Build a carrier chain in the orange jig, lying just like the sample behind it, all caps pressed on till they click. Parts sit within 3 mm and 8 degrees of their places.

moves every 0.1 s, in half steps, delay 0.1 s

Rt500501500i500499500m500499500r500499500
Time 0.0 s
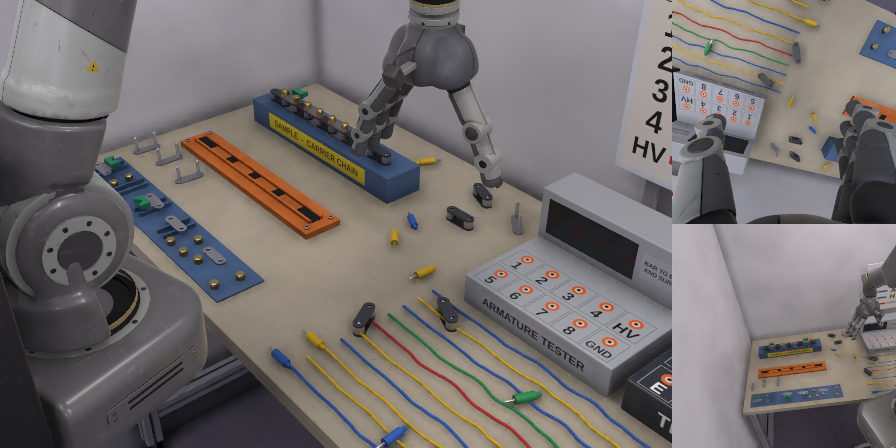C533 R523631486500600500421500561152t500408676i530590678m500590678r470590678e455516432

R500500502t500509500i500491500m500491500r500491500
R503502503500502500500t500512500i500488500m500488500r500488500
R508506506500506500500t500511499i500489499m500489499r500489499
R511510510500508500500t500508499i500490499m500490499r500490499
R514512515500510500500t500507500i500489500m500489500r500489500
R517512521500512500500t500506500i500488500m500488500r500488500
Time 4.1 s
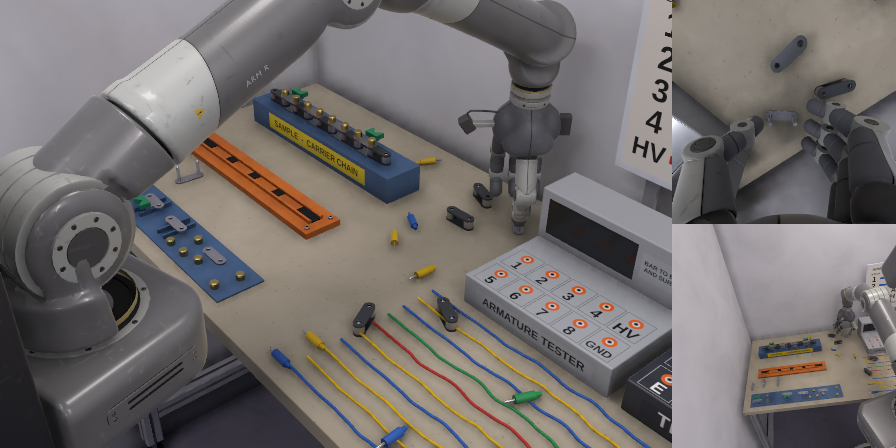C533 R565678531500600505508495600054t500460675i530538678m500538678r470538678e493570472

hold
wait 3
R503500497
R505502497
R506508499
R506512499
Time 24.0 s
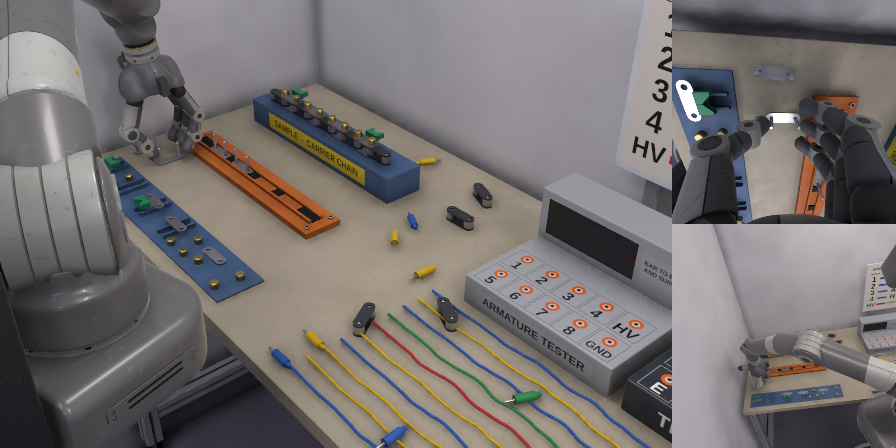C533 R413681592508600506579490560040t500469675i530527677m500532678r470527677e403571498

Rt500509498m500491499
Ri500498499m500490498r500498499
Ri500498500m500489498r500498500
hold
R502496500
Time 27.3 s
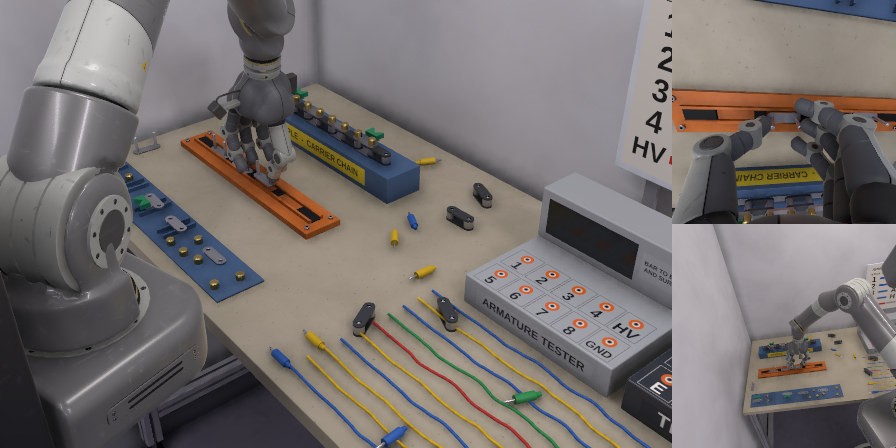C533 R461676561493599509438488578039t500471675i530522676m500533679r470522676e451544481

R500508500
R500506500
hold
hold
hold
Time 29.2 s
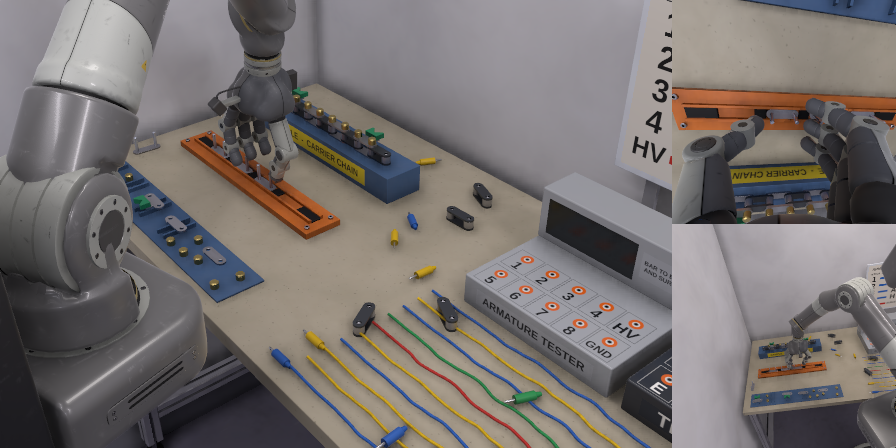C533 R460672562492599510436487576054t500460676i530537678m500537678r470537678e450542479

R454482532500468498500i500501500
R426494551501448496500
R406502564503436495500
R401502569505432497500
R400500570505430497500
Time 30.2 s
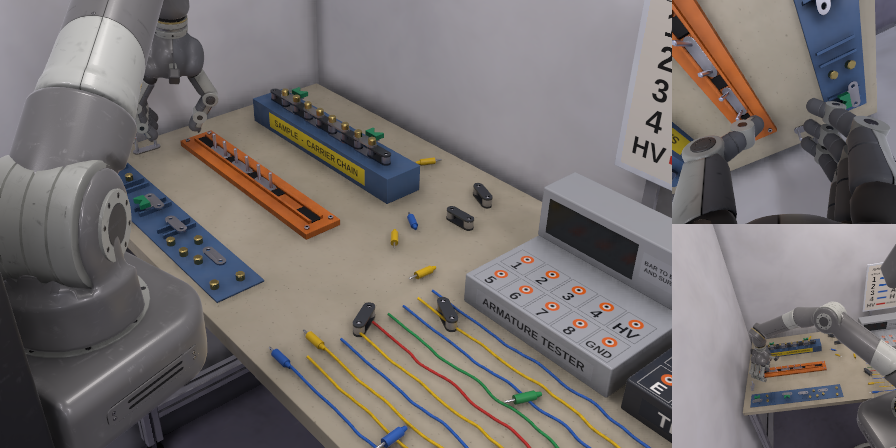C533 R413669595488599506405490471054t500460676i530538678m500537678r470537678e435566499

R426510551505448503500
R449520537505464503500
R474528521504480501500
R492530508
R500522502
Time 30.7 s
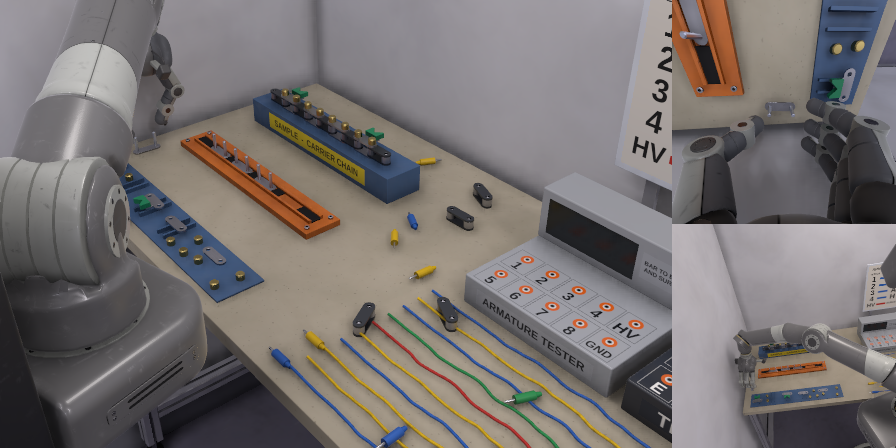C533 R400675603486599504418490444054t500460676i530538678m500537678r470537678e427584506

hold
hold
hold
hold
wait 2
R502510500t500507500i500493500m500493500r500493500
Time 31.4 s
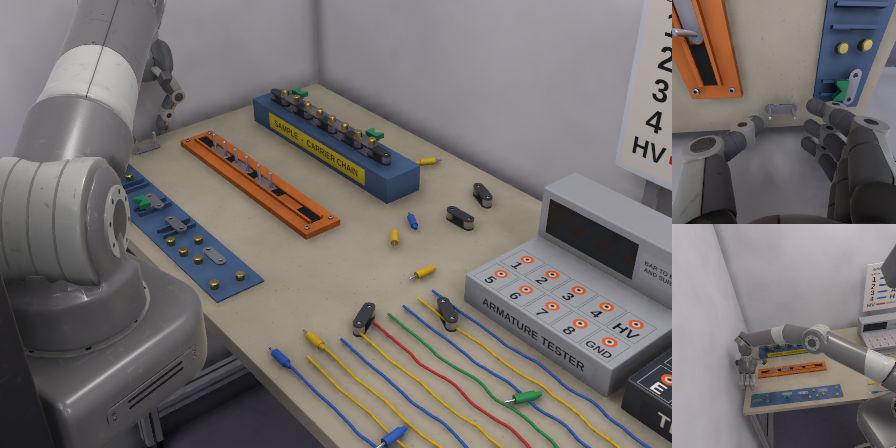C533 R400676603485599505418491444054t500460676i530538678m500537678r470537678e428584506

R502522500t500512500i500488500m500488500r500488500
R501524498t500501500i500500501m500500501r500500501
R500518498t500504500i500499500m500499500r500499500
R500510500t500506498i500498499m500497499r500498499
Rt500511497i500493498m500493498r500493498
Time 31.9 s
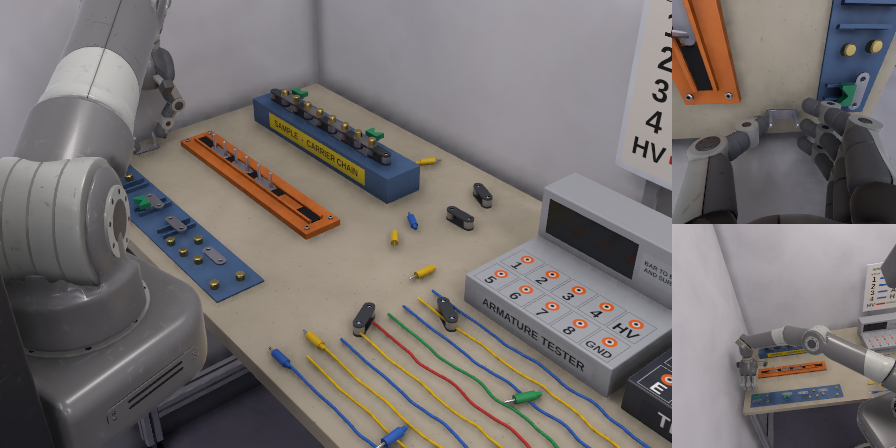C533 R400681603485599505418490444043t500466676i530532678m500532678r470532678e428586506

Rt500509498i500495499r500495499
Ri500497499m500492498r500497499
Rt500505499i500499500r500499500
Rt500502500i500501501m500492499r500501501
Rt500501500m500493499
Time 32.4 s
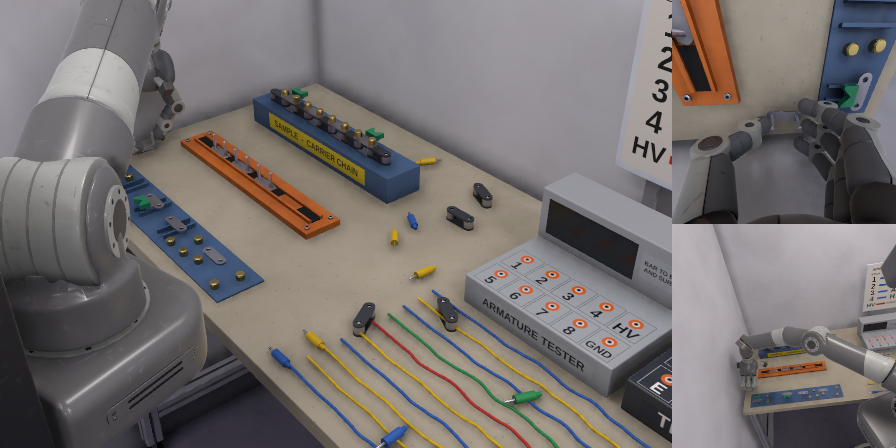C533 R400681603485599505418491444040t500470675i530526677m500533678r470526677e428586506

hold
Rm500494499
hold
R501496498
R505480495500504500500
R512460491500508500500
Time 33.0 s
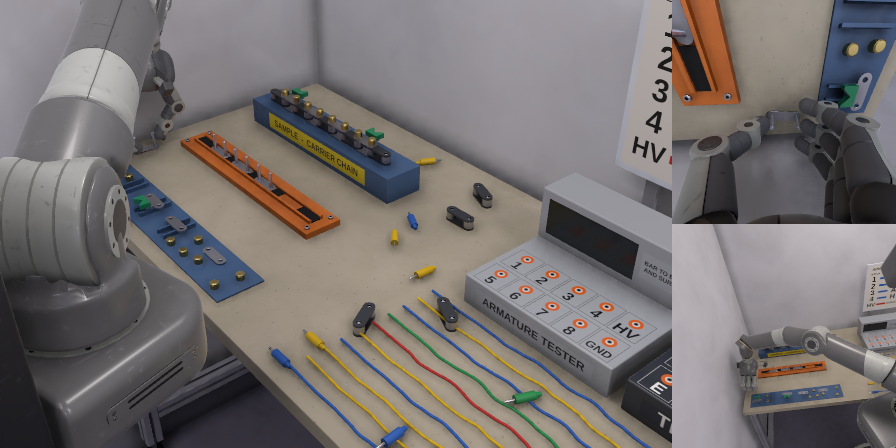C533 R401681603485599505418491444040t500469676i530528678m500532678r470528678e428584506

R535450475500520500500
R555450456500532500500
R574456439500544500500t500505499i500499500m500494499r500499500
R586470430498552500500t500506499m500493499
R593484424498556500500t500507498i500498499r500498499
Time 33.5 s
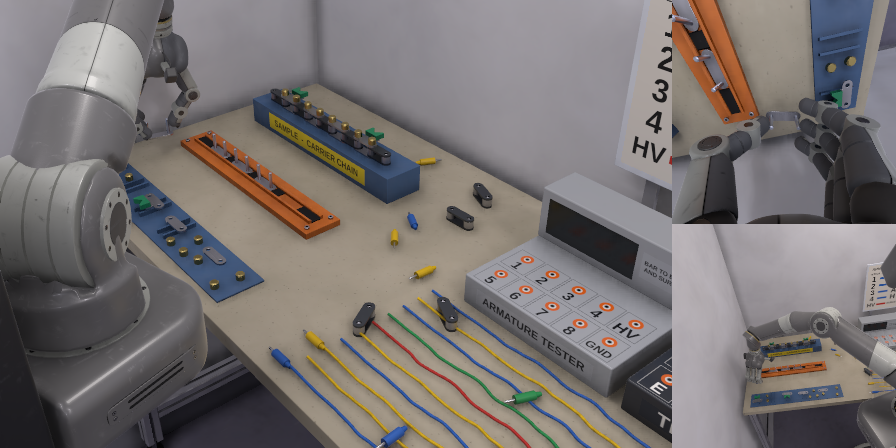C533 R414669592488599510405491470040t500469676i530527678m500532678r470527678e439559495

R596492421498558500500t500507498i500498499m500492498r500498499e525422442
R598496421498558500500t500508498i500498499m500491498r500498499e517432444
R598498421498558500500i500498500m500490498r500498500
R598500421498558500500t500508498
R598500421498558500500m500489497
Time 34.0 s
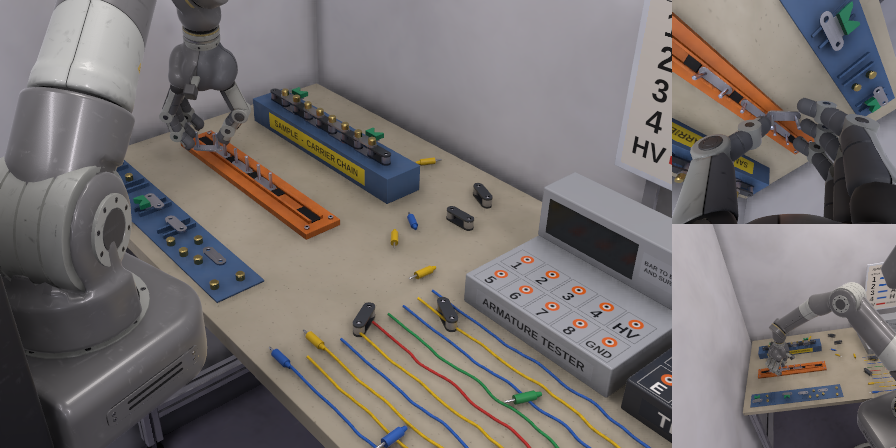C533 R441667571494599515404490525039t500470675i530525677m500533679r470525677e446540479

R596500421498560499500t500508498i500499500r500499500
R597500423498560499500
R590508429500554500500
R578520440500546500500
R552530459498530499500
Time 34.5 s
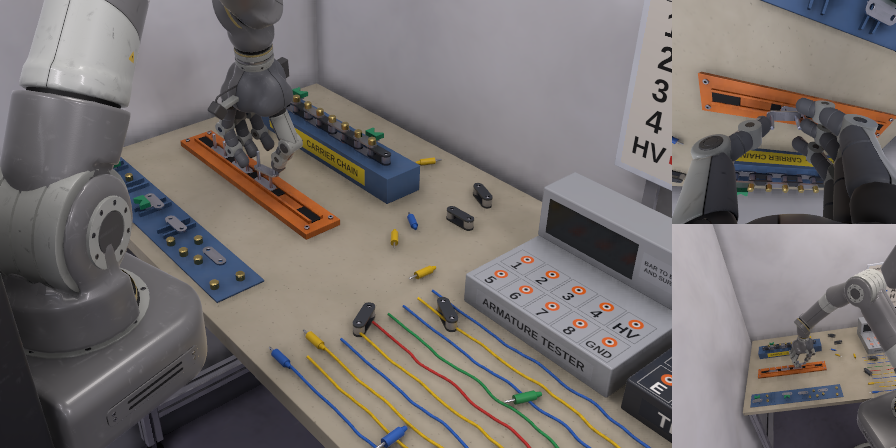C533 R467668550502599516431490572039t500471675i530524677m500533679r470524677e449532469

R522536482498514499500
R505528495
R500512500t500505499i500501500m500490498r500501500
Rt500502500i500502501m500491498r500502501
hold
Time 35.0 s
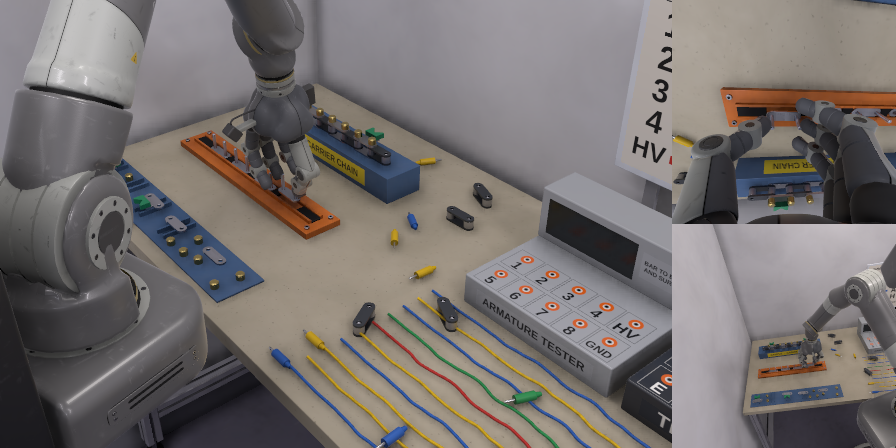C533 R472675546504599515439491578039t500470676i530524677m500533679r470524677e449534472

hold
Rt500504499m500492498
hold
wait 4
R498504500500498498500
R498508500500496498500
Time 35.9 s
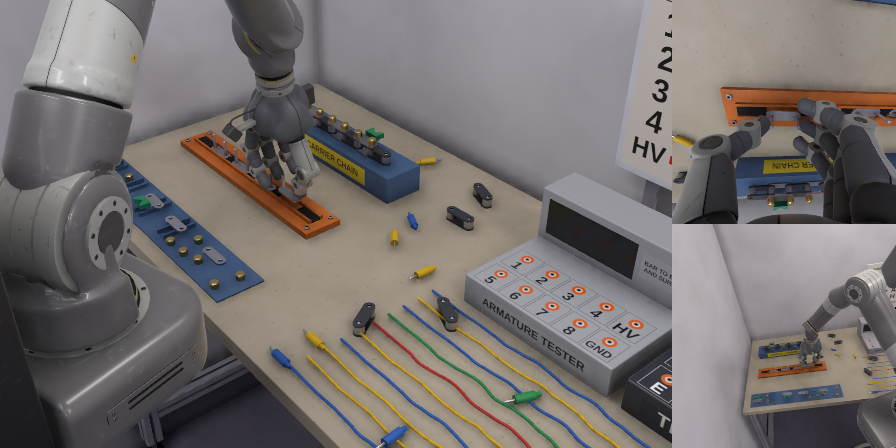C533 R472675547504599515438491578040t500469676i530525678m500532678r470525678e449535472

R498510500500496498500
R500510500
R500510500
R500508500
R502504500
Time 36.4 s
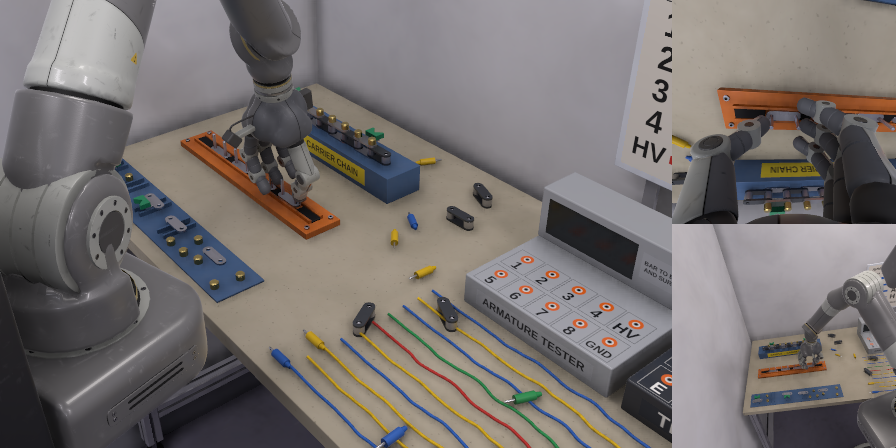C533 R472678547505599514436492577040t500469676i530525678m500532678r470525678e449536474

hold
hold
hold
hold
R500502500t500503500m500497500
Rt500499500m500499500
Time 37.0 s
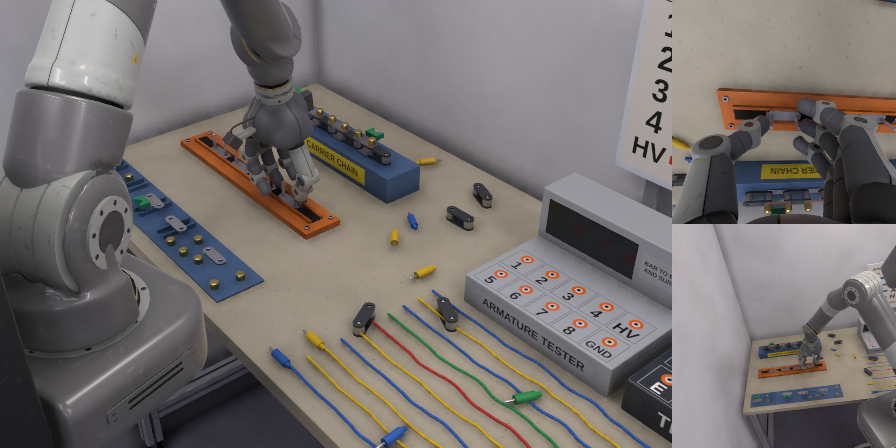C533 R472678547505599514437492577040t500469676i530525678m500532679r470525678e449536474

Rt500498500i500502500m500501500r500502500
Rt500497500i500503500m500503500r500503500
Rt500496500i500505500m500504500r500505500
Rt500494500i500509500m500507500r500509500
Ri500508500m500503499r500508500
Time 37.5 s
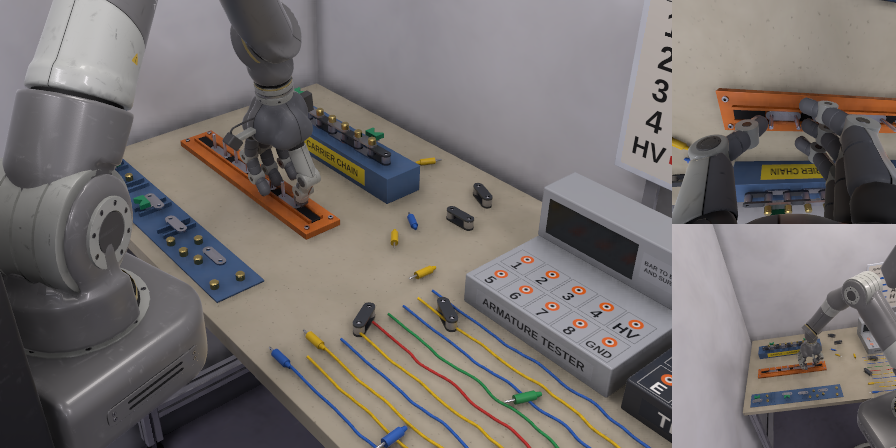C533 R472678547505599514437492577049t500464676i530531678m500537679r470531678e449536474

Rm500500499r500506500
R500498500t500506499i500495500m500494499r500495500
R500482500t500506499i500495500m500495500r500495500
R508462498500504500500i500495500m500495500r500495500
R535452492499524502500t500504500m500496500
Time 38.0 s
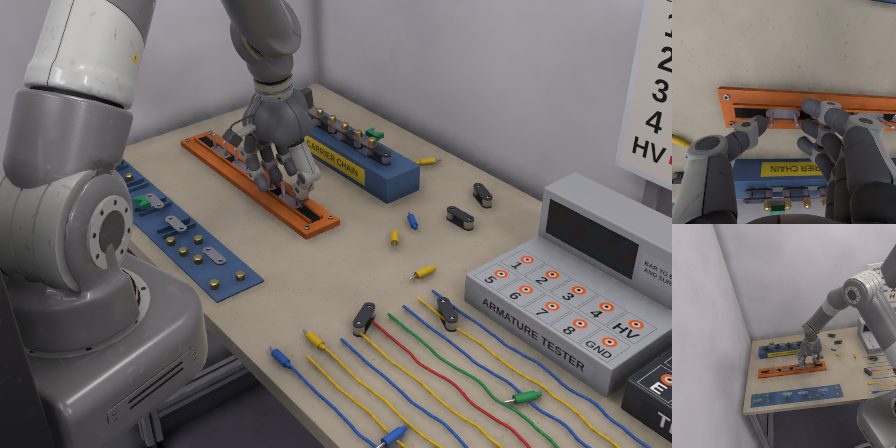C533 R473674547505599514437492578043t500466676i530531678m500533678r470531678e449534472

R567454488499544502500t500502500m500499500
R593470484497558505500t500507498i500496499m500498499r500496499
R608484480495568505500t500501500i500499500m500499500r500499500e515514511
R616496478495574505500t500505499i500497500m500497500r500497500e521524520
R617500480497574505500t500498501i500501501m500499501r500501501e530528522
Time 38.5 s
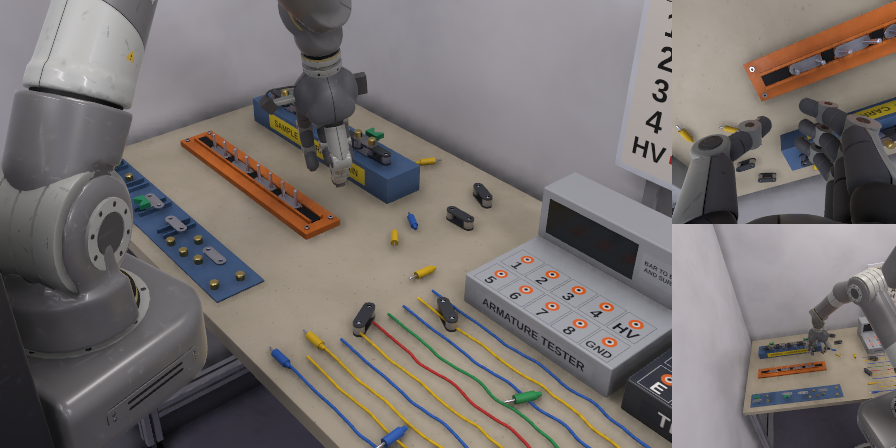C533 R498667542507599508489493599036t500471675i530528678m500530678r470528678e452535472

R616500478499574506500e536532520
R616502478501572506500r500501500
R616506478501572506500i500501500
R612514479501572506500
R603530481503564503500
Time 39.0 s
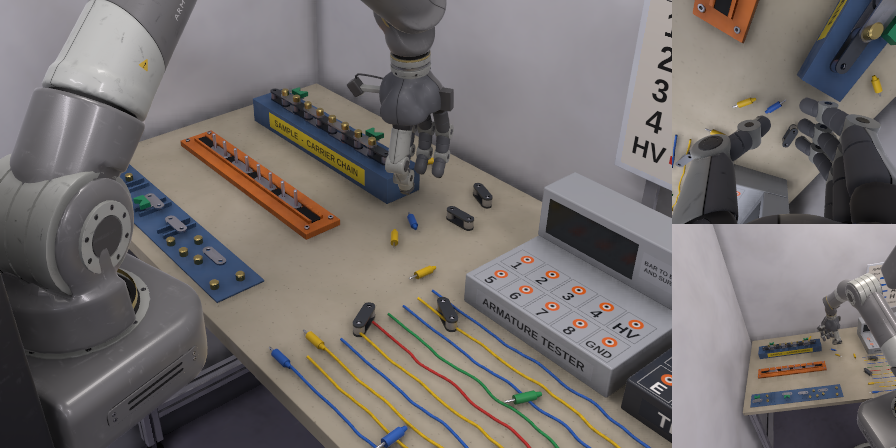C533 R530668536504600503557495582037t500469676i530529678m500530678r470529678e465547477

R585542484502554501500
R553542489502534501500
R524536496502514500500
R506520499
hold
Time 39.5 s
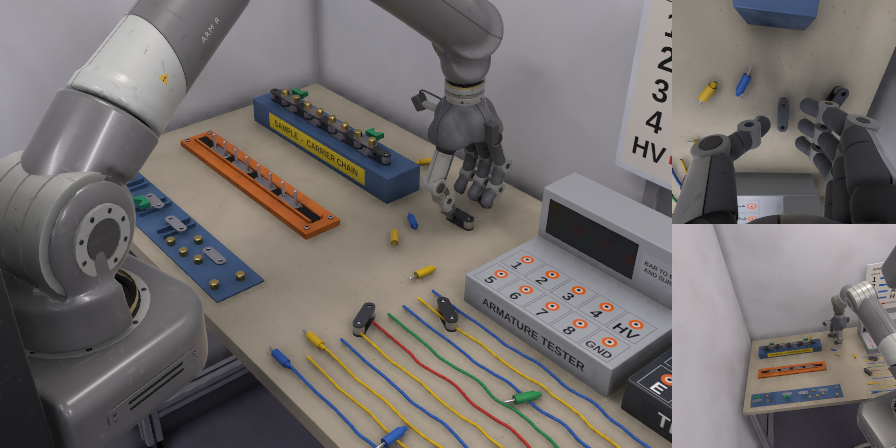C533 R543678533504600503577495563037t500469676i530529678m500530678r470529678e473557481

hold
R500500500500500500500
hold
hold
hold
R500510500t500508500i500491500m500491500r500492500
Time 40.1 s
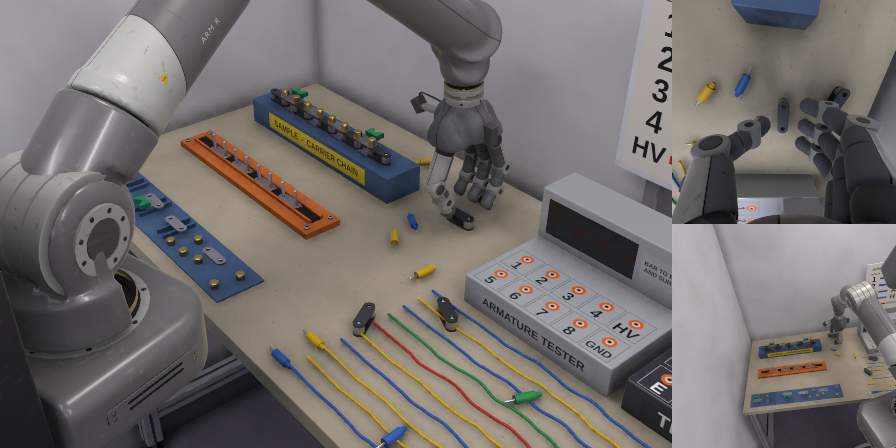C533 R542678533504600503577495563037t500469676i530529678m500530678r470529678e472557481

R500518502t500512500i500487500m500487500r500488500
R500522502t500512500i500487500m500487500r500488500
R500520500t500502500i500498500m500499500r500499500
R500516500t500504499i500497499m500497499r500498499
R500510500t500505498i500497499m500497499r500497499
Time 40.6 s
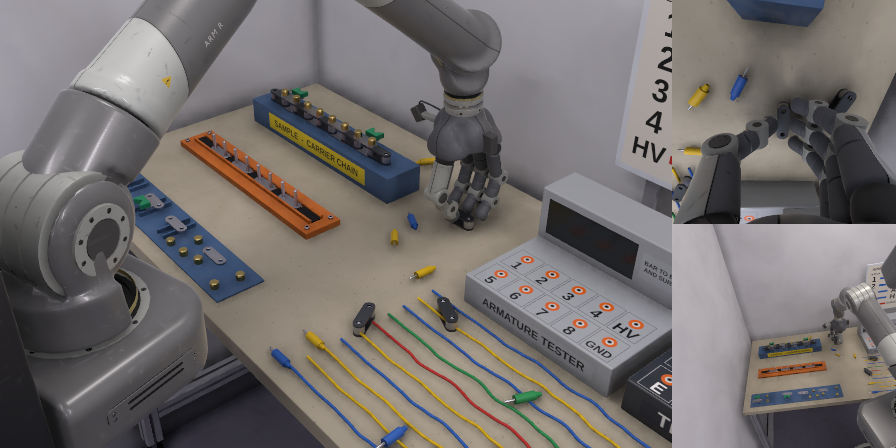C533 R543683534504600503577495563016t500479676i530518678m500519678r470519678e474560482

R500506500t500506498i500496499m500495499
Rt500506498i500497499r500496499
Ri500497499m500495498
Rt500506498m500494498
Rt500507498m500493498r500497499
Rt500508497
Ri500498499
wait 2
R496480501
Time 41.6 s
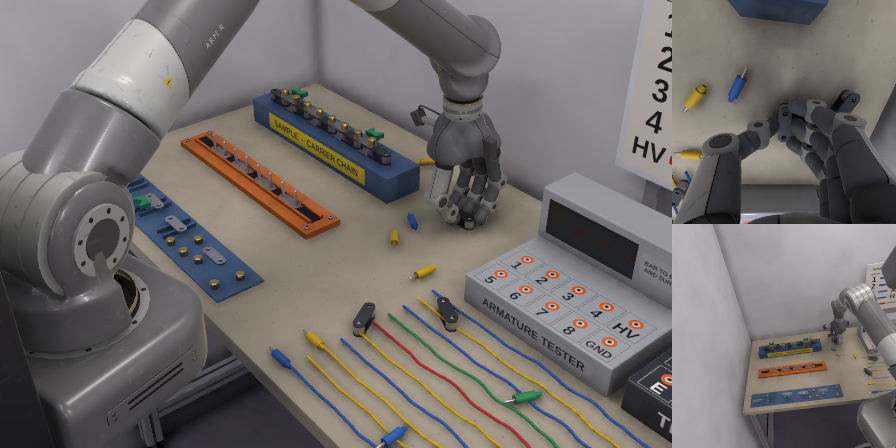C533 R543684534504600503577495563013t500482675i530514677m500518678r470515677e474560482

R488458501
R462440503
R433436506500502500500
R403448509
R385466511
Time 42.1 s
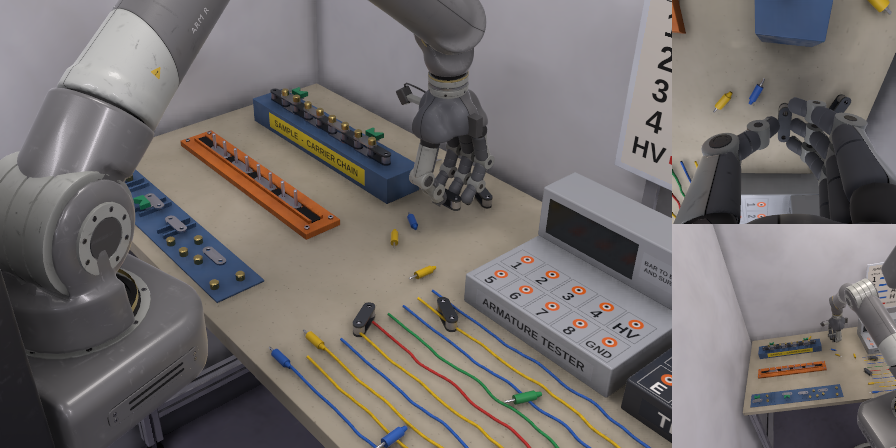C533 R532671535504600504578494563013t500482675i530514677m500518678r470515677e462547479

R377482511498502500500
R375492512e423464496
R373498512e425470496
R375500512500502502500e432474492
R385502509
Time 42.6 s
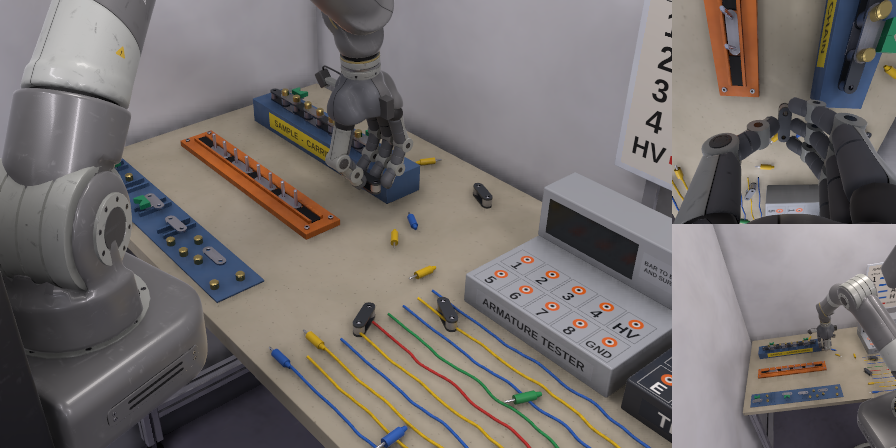C533 R498668538504600504579494562013t500482675i530514677m500518678r470515677e442537476

R399504508
R430512507
R460520504
R484514502
R496504501t500507498m500492497r500497499
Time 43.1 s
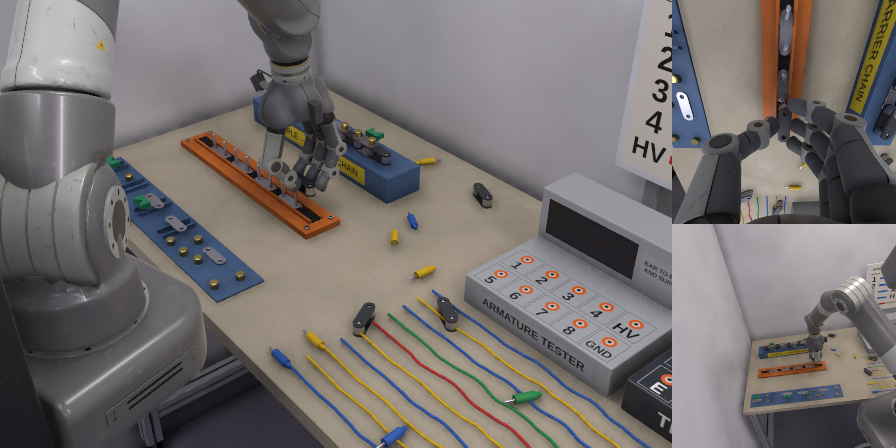C533 R477671539504600503579495561013t500482675i530514677m500518678r470515677e434535476

hold
hold
hold
hold
hold
R502504500498500500500
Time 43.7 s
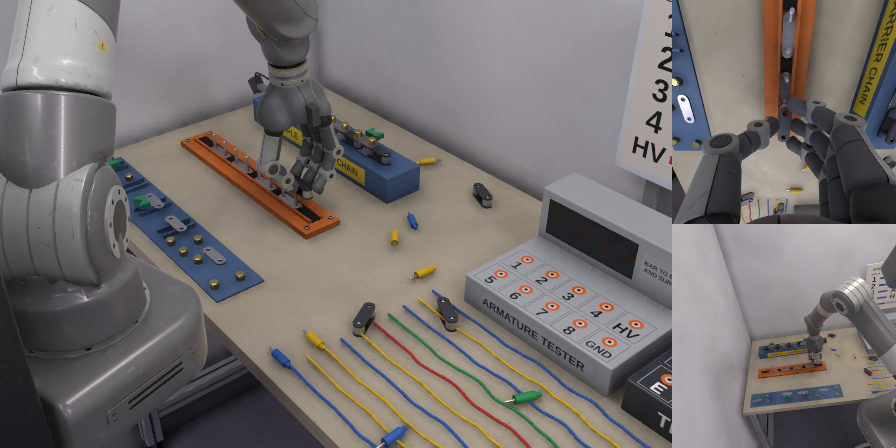C533 R477671540504600504579495561013t500482675i530514677m500518678r470515677e434535476

R502508501496498501500
R500512502
R500514502
R500520500
R500524500
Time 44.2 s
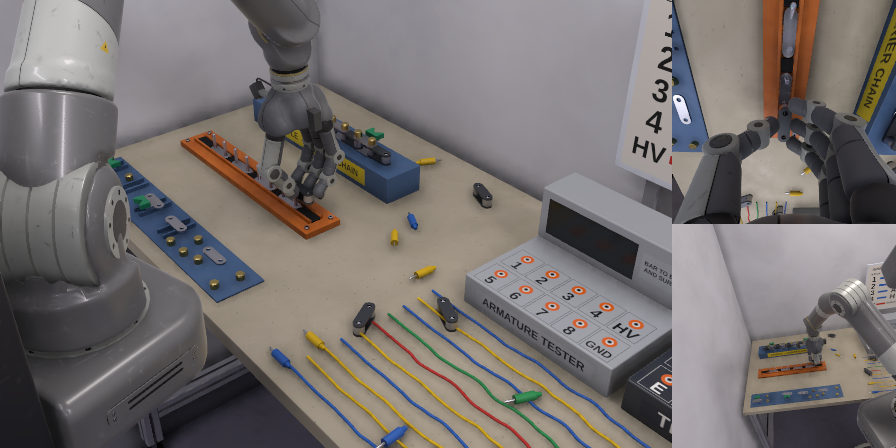C533 R477675540503600502578496562013t500482675i530514677m500518678r470515677e435538479

R502522500
R502516500
R500512500
R498510500
hold
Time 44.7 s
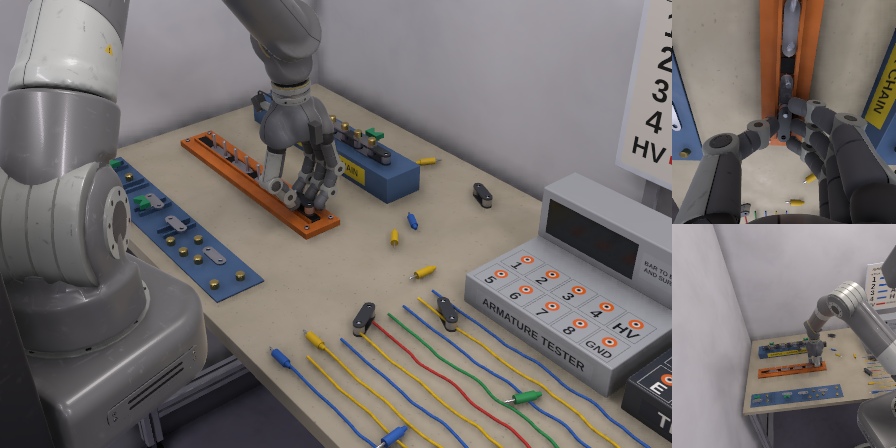C533 R478680540503600502579496562013t500482675i530514677m500518678r470515677e436540481

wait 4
R500500500t500504499i500499500m500496499r500499500
R500502500t500500499i500499500m500499500r500499500
Rt500499500i500502500m500502500r500502500
Rt500497500i500503500m500503500r500503500
Rt500496500i500505500m500504500r500505500
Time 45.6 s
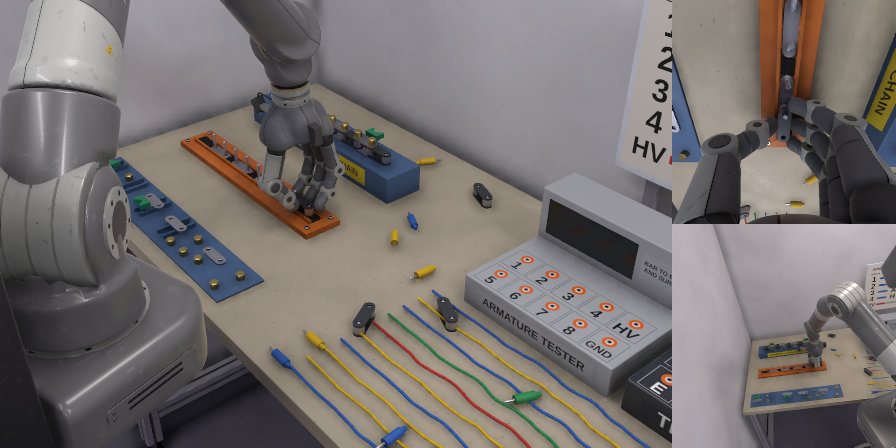C533 R477680540503600502578496562017t500480675i530515677m500520678r470516677e436541481

Rt500491500i500510500m500507500r500508500
Ri500510500m500507499r500509500
Ri500508501m500505500r500507501
hold
R500496500t500497500i500504500m500502500r500504500
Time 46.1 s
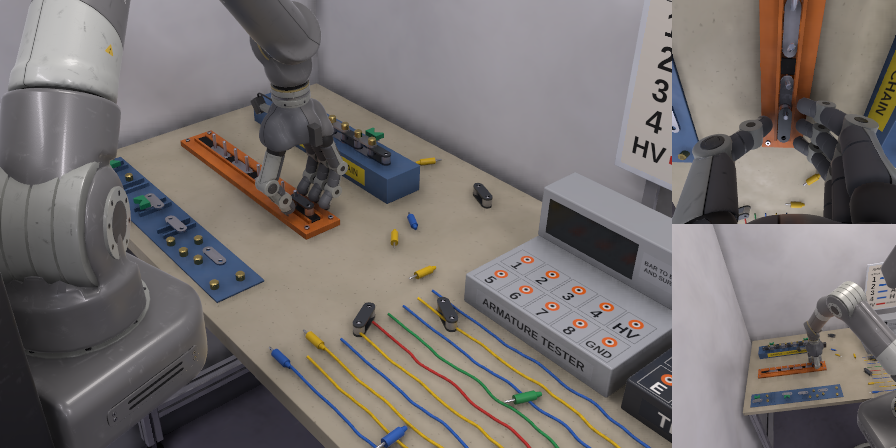C533 R477680540503600502578496562032t500472675i530526678m500527678r470526678e436541481

R501478496500502500500i500503500m500502500r500503500
R505458486500506498500i500502500r500502500
R512442464500514498500
R520434440500526500500
R532444412500540500500
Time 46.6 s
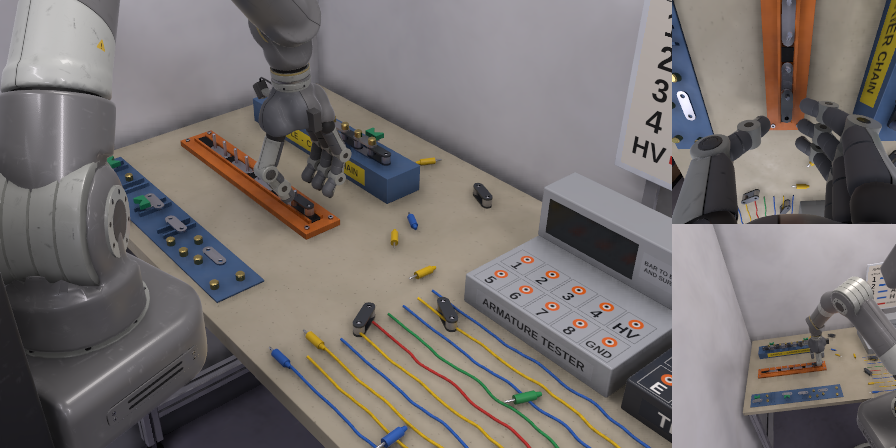C533 R480668533504600502585495553036t500469676i530529678m500529678r470529678e434532473

R537460390500548500500
R541478381500552500500
R542490377500556500500
R542500377498556500500
R543506379498554500500
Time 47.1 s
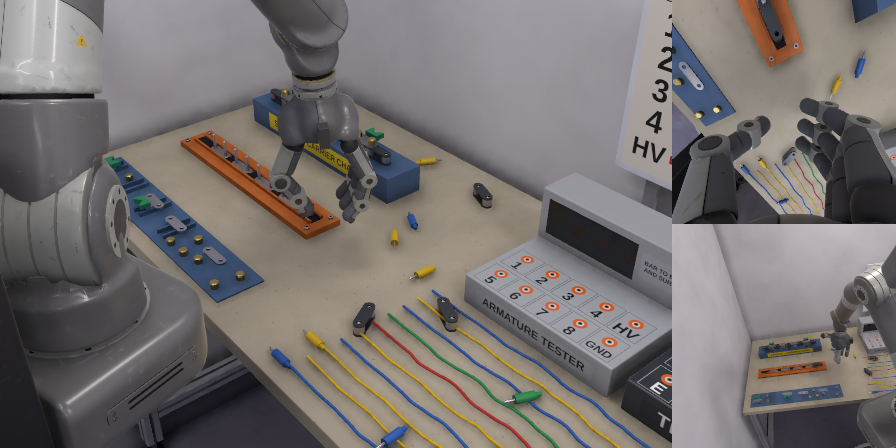C533 R490662504505600501599495511037t500469676i530529678m500529678r470529678e434523459

R543518381498554500500
R540530385498550500500
R534546403498542499500
R524558428500532498500e534522531
R515554459500518498500e533524533
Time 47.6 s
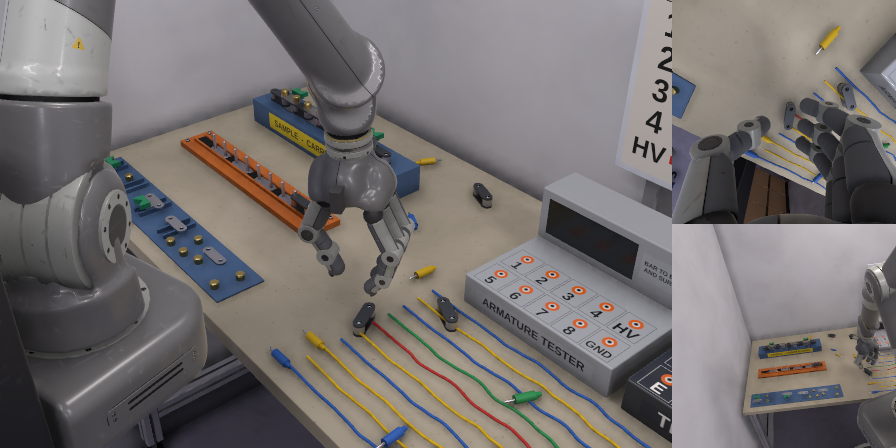C533 R501672473504600499593496463037t500469676i530529678m500529678r470529678e443523457

R506542482498508499500
R502522493
hold
R500500500
hold
